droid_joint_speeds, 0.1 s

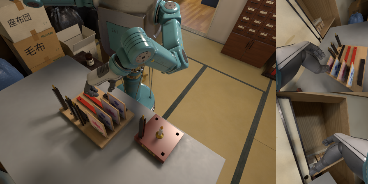R joints 96 57 -42 131 33 -104 113, 525 -292 480, 85 26 -45, 44 -83 36, 96, tips 15 -12 123, 21 106 124, 4 106 125. L joints 85 26 -31 71 74 -98 -13, 600 186 276, -12 -11 -99, -66 75 -1, 32, tips 15 -23 124, 23 -70 125, 7 -70 125. Torso joints 264. Base. Camera 868 434 690, -59 -26 -77, -43 90 3

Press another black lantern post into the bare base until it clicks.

[0.00, 0.00, 0.00, 0.00, 0.00, 0.00, 0.00, 0.00, 0.000, 0.000, 0.000, 0.000, 0.000, 0.000, 0.000, 0.000, 0.000, 0.04, -0.24, -0.21, 0.12, -0.13, 0.11, -0.36, 0.67, 0.000, 0.000, 0.000, 0.000, 0.000, 0.000, 0.000, 0.000, 0.000, 0.000, 0.000, 0.000, 0.00]
